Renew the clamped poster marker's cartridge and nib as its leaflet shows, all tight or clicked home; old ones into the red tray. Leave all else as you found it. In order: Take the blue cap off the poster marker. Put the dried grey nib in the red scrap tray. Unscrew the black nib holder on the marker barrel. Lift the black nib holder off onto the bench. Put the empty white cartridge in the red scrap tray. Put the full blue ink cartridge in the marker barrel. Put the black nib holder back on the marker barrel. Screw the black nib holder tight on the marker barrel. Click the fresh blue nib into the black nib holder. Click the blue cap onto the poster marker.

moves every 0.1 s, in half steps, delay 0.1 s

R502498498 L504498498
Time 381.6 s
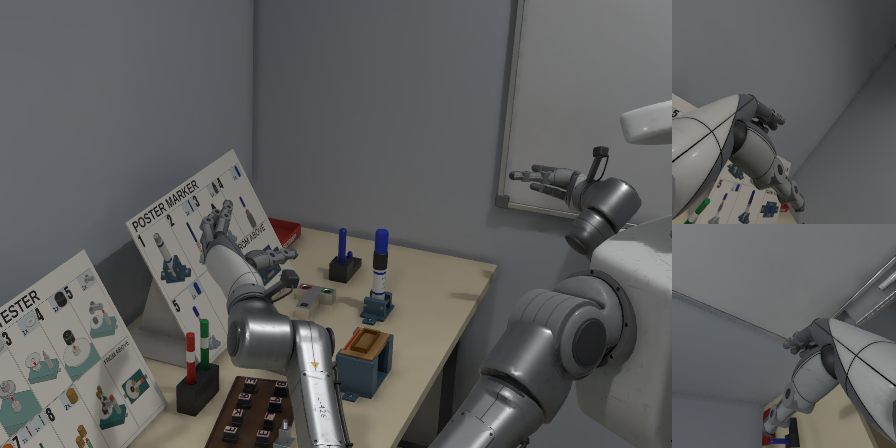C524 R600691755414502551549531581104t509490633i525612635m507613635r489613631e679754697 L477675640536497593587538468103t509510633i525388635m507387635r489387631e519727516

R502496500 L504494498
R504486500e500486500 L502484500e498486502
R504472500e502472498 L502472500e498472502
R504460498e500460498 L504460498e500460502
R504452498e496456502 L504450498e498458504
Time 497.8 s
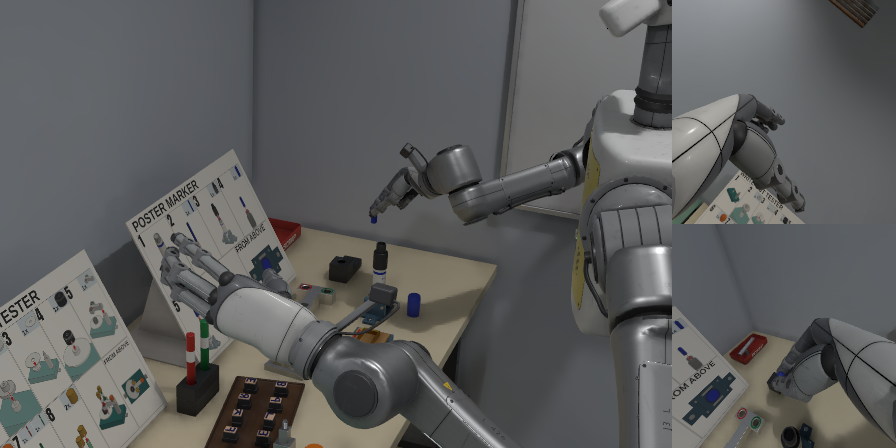C524 R529715757433574509512500599000t517539634i518559636m507549568r489546561e643679755 L474637535463497593586538535103t509510633i525388635m507387635r489387631e589689472

R516520450t503528488e510550469
R509516473t503528488
R503506490500498500500t501521492i504477490r500500499
Rt501513496i503485494
Rt500513496
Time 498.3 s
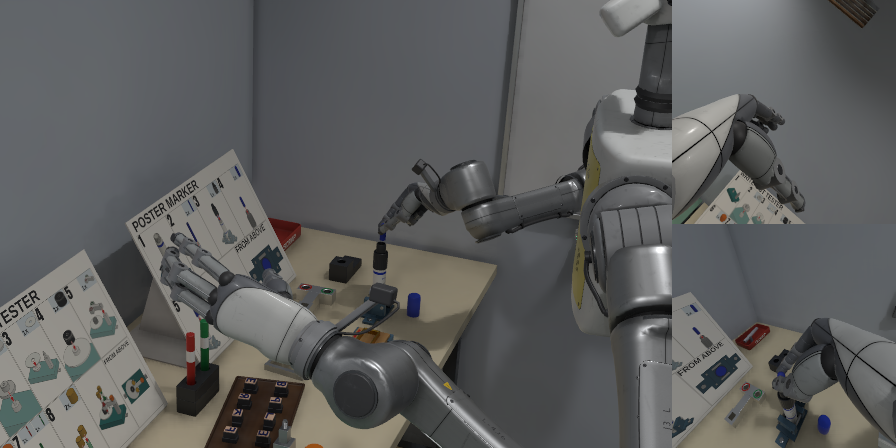C524 R533717745433574506509500600000t517539634i518560636m507549567r489546561e644689749 L474637535463497593586538535103t509510633i525388635m507387635r489387631e589689472

Rt501513496
R502502500t501514495i501486494
R500506502t501515495
R500510502t501514496i501486495
R500510500t501514496
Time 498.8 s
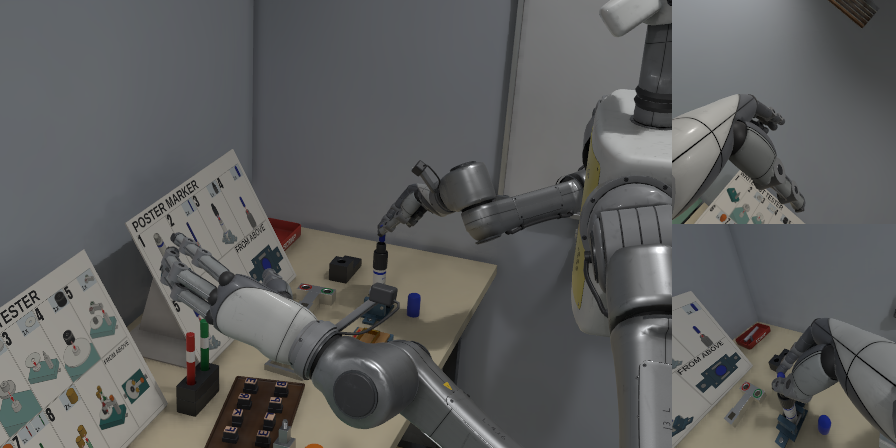C524 R532718745433574506508500600000t516538634i518560635m507549567r489546560e644689749 L474637535463497593586538535103t509510633i525388635m507387635r489387631e589689472

R502510500t501514496
R502510500t501514495
R502510500t501514495
Rt501514495
Rt501514495
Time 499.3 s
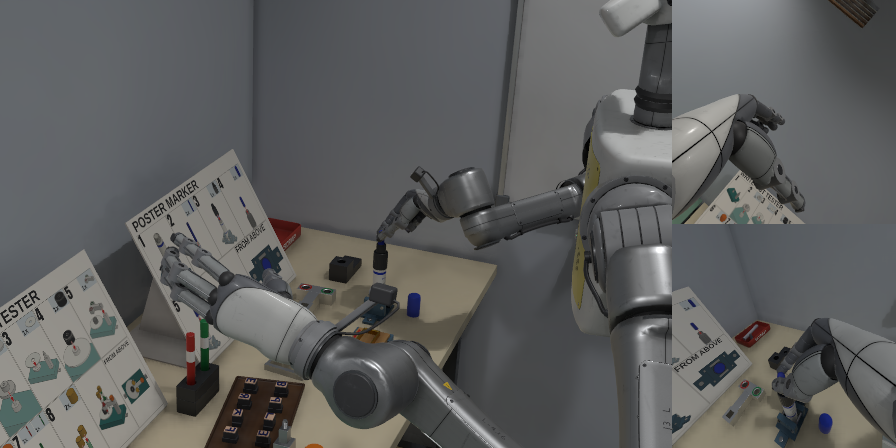C524 R532721745433574505508500600000t516538634i517560636m507549567r489546560e645690748 L474637535463497593586538535103t509510633i525388635m507387635r489387631e589689472

Rt501514496
Rt501514496
R502500500t501516495i503484494
R502504500t501516495
R502508500t501516495
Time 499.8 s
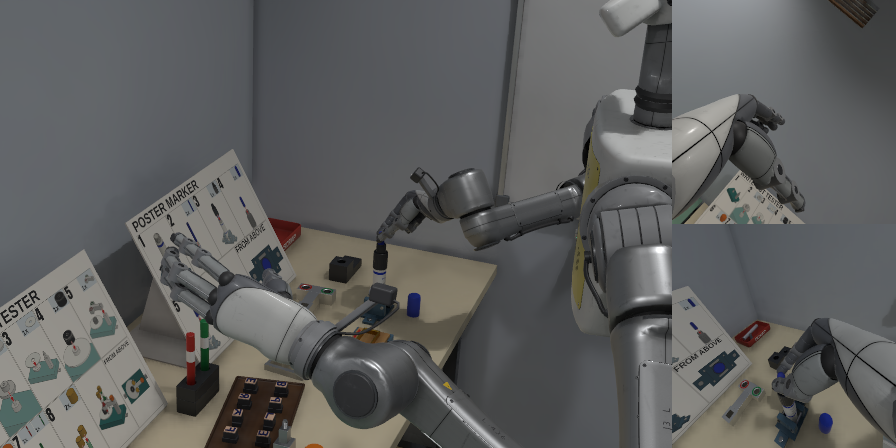C524 R532722745433574505508500600000t516538634i517560636m507549567r489546560e645691748 L474637535463497593586538535103t509510633i525388635m507387635r489387631e589689472

R502510500t501516495
R502510500t501516495
R502510500t501516495e500502500
R502514500t502519494i503480492e500502500
R502518500t502522492i504477490e500504498
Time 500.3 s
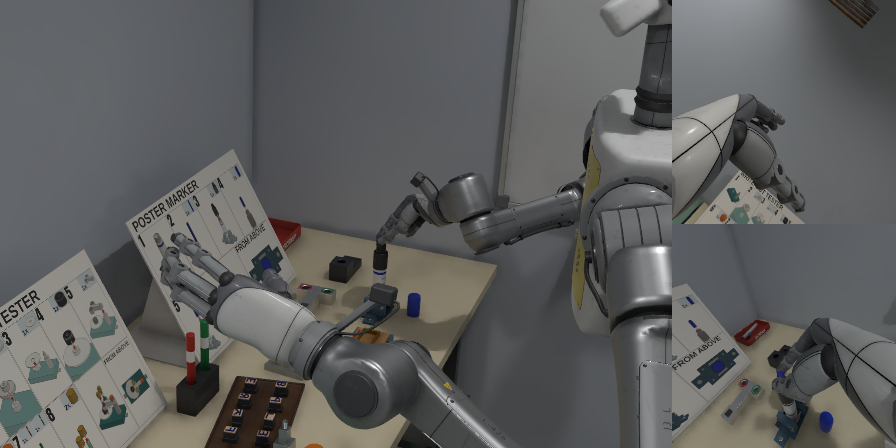C524 R532724745433574506508500600000t517538634i518560636m507549567r489546560e645691747 L474637535463496593586538535103t509510633i525388635m507387635r489387631e589689472

R502520502t502525490i504474488
R502522502t503528488i505471485
R502500502500500500500t504531486i507469484
Rt503531486
Rt504531486
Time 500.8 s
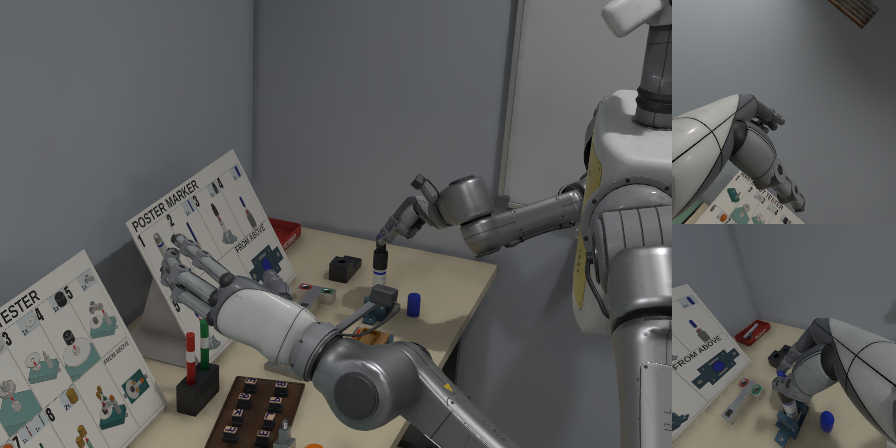C524 R532724745432573506508499600000t517539634i518560636m507549567r489546560e645692747 L474637535463496593585538535103t509510633i525388635m507387635r489387631e589689472

Rt503531486i506469484
R502502500t503531486
Rt503531486
R502502500498500498500t502519493i503480492
Rt500503499i500496499
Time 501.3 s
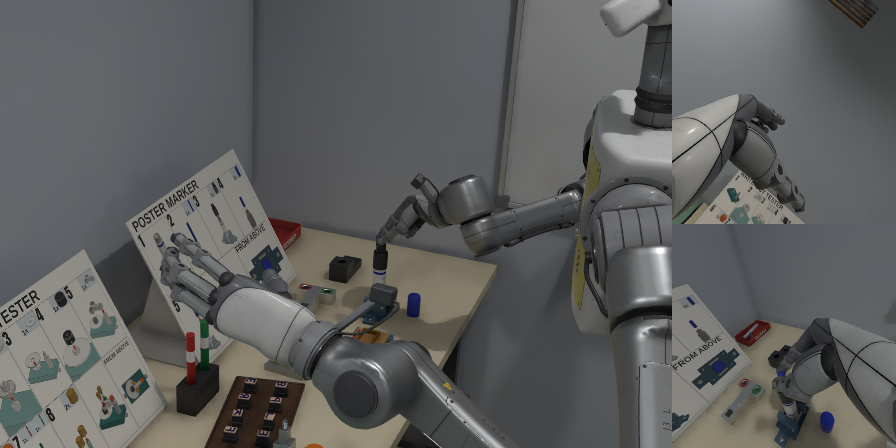C524 R532724745432573506508500600000t517539634i518559636m507549567r489546560e645692747 L474637535463496593586538535103t509510633i525388635m507387635r489387631e589689472

Rt500499500i500500499
Ri500500499
R502500500t500499500
Ri500501500
R504488500t500496500i500503500
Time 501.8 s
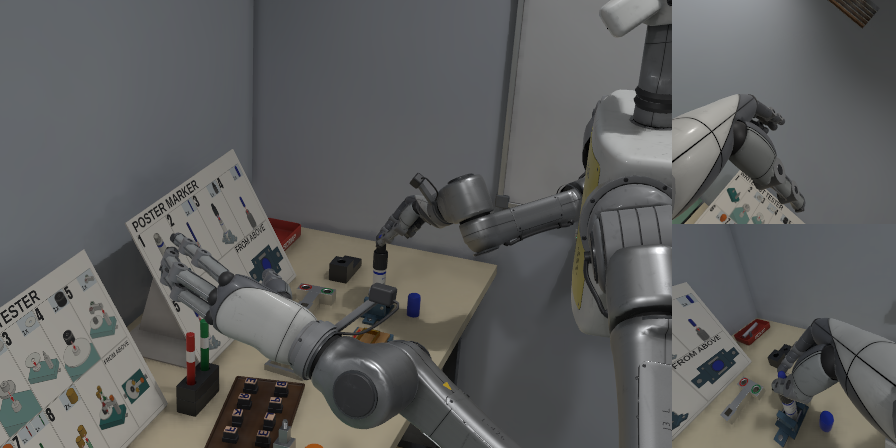C524 R532724745433574505508500600002t516537634i517562635m507549567r489546560e645692747 L474637535463497593586538535103t509510633i525388635m507387635r489387631e589689472

R504472500t499493500i499509500m500500502r500498505
R512468497500502500500t499490500i499512500m500499508r500497507
R537484490500508498500t498490500i499512500m500496507r500498508
R562506485500512498500t499490500i500510500m499500505r500499506e542524469
R579528483498516496500t499492500i500508500m499501504r500500504e558534453
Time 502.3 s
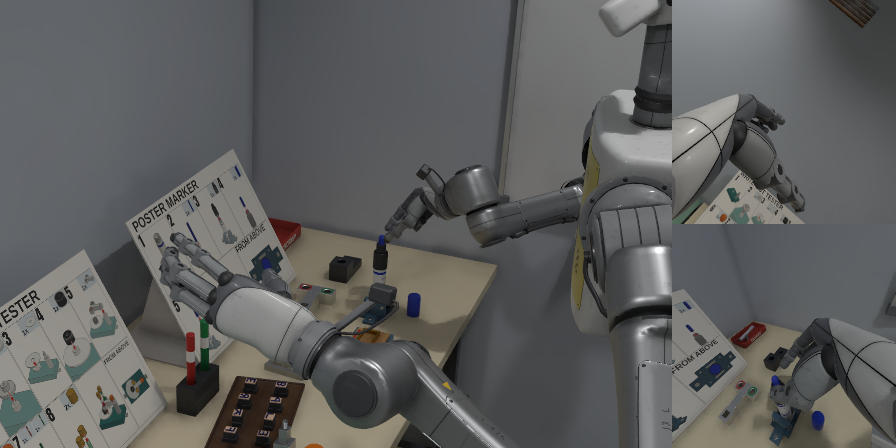C524 R537720744434575508512500599019t514525634i516575635m507546574r489544568e647691747 L474637535463497593586538535103t509510633i525388635m507387635r489387631e589689472

R583548482498518496500t499496500m500501505e564540439
R577562483498518496500m500500502r500500501e563550425
R566574486498518496500m500499502r500500501
R552582490501516494500
R533584494501516494500m500500502e513528457
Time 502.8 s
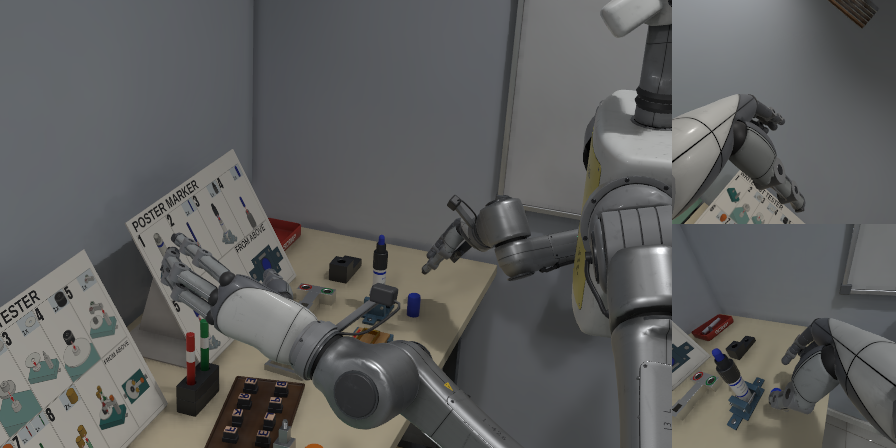C524 R557735740439577516527501596028t513520634i516582636m507547579r489543571e663701731 L474637535463496593586538535103t509510633i525388635m507387635r489387631e589689472

R514576498498514496500m500500501e496528469
R502556502498510498500e488526478
R500528502e491514489
hold
hold
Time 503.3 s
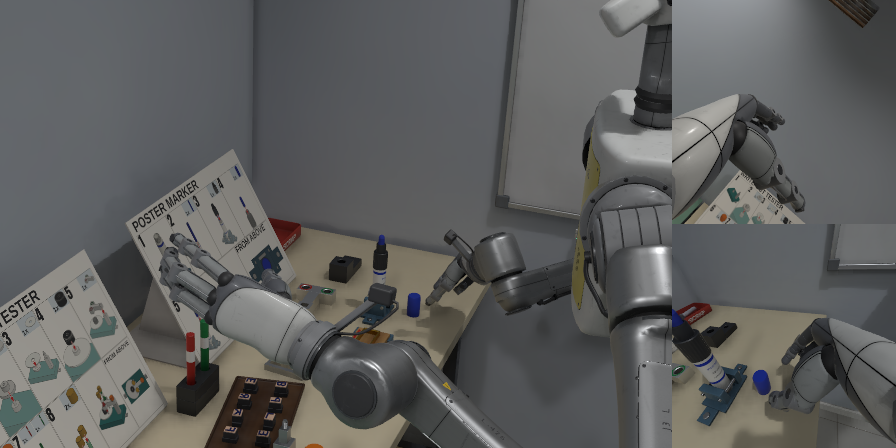C524 R559750740443579522535500594028t513520634i516582636m507547580r489543571e663707723 L474637535463497593586538535103t509510633i525388635m507387635r489387631e589689472

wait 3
R502500502
hold
hold
R487512507t500502500i500499500
R470526513t501505500i500495500
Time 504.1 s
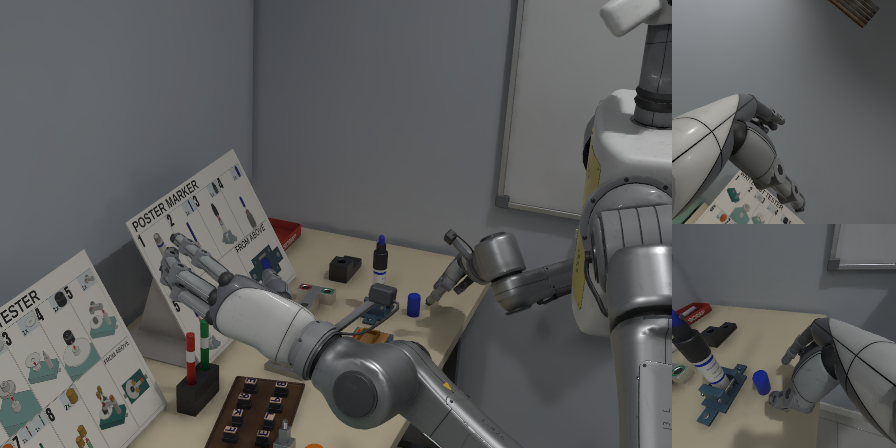C524 R559750740443579521535500594028t513520634i516582636m507547580r489543571e663707723 L474637535463497593586538535103t509510633i525388635m507387635r489387631e589689472

R464532514t501505500
R468528512t501505500i500495500e467514504
R479520510t501505500i500495500e475508505
R487510507t501504500i500495500e486504502
Rt501505500i500495500e494502499
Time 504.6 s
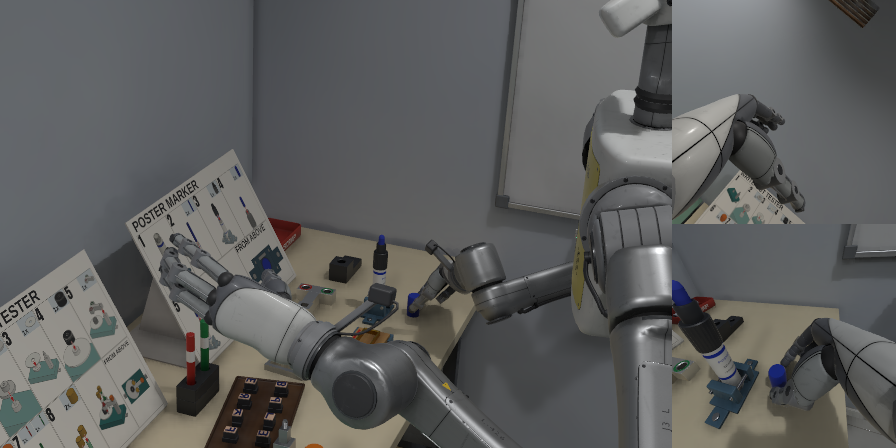C524 R551757743443579522535500594019t515526634i517576636m507547580r489543571e656711723 L474637535463497593586538535103t509510633i525388635m507387635r489387631e589689472

R500500502t501505500i500495500
Rt501505500i500494500
R502500500t500502500i499497500
R502500500t500506498i500493498m500500499r500500499
Rt501512496i502487496m500500497r500500497
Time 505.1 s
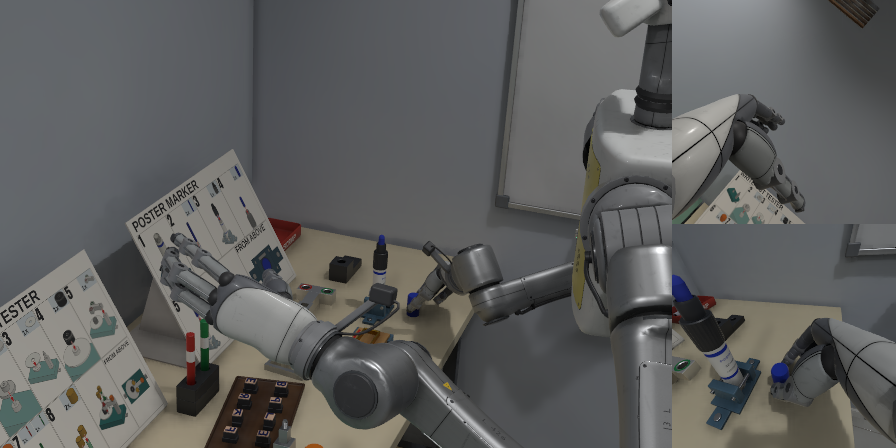C524 R550758744443579521535500594012t515531635i516571636m507547580r489543571e655711723 L474637535463497593586538535103t509510633i525388635m507387635r489387631e589689472

Rt501518494i503483494m500500496
Rt501517495r500500497
R502498500t501518495i502483495m500500497r500500497
R502488500t501518495i502484495m500500497r500500497
R502472500t501518495m500500497r500500497
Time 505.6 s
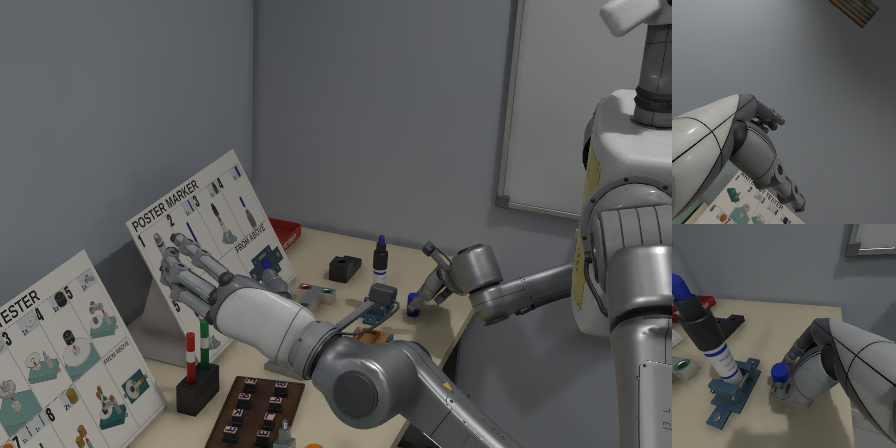C524 R550758744443579521535500594010t515532634i517568635m507547576r489544567e655711723 L474637535463497593586538535103t509510633i525388635m507387635r489387631e589689472

R500442502500498500500t501517495m500500497r500501497e500488518
R498416502500496500500t501517495m500500497r500501497e496480530
R492400501500494500500t501517495m500500497r500501497e488478533
R486392502500494500500t501517495m500500497r500501498e478480536
R477390503500494500500t501517495m500501497e461484538
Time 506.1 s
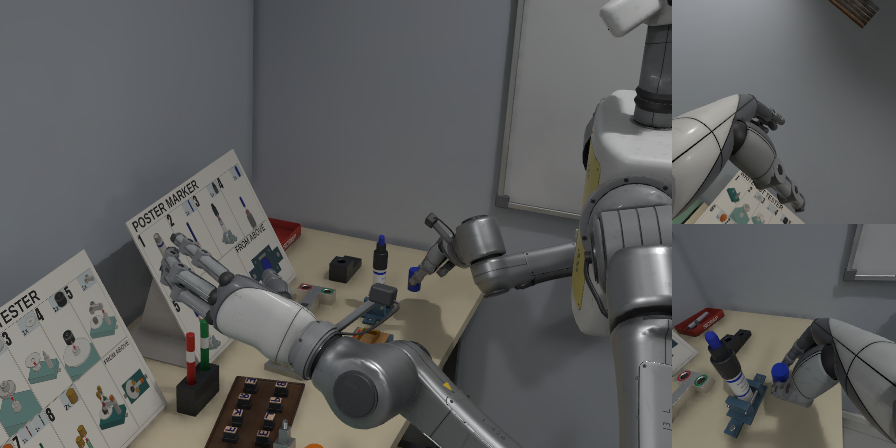C524 R550743744442579520533500594009t516532634i516569635m507547571r489545563e654708729 L474637535463496593586538535103t509510633i525388635m507387635r489387631e589689472

R467392504500494500500t501517495r500502499e445488538
R453398504500494500500t501517495e425490537
R443416505500494500500t501517495e414492532
R445456505t501517495e429498520
R457494503500496500500t501517495
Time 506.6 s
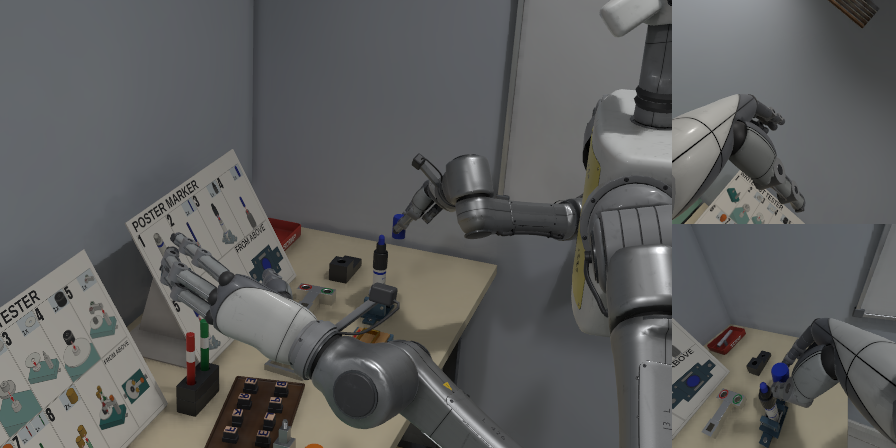C524 R539714745441579516527500596010t516532634i516569635m507548568r489547560e638704738 L474637535463497593585538535103t509510633i525388635m507387635r489387631e589689472

R478506501t501517495
Rt501517495
Rt500517495
Rt500517495
Rt501521493i504479493
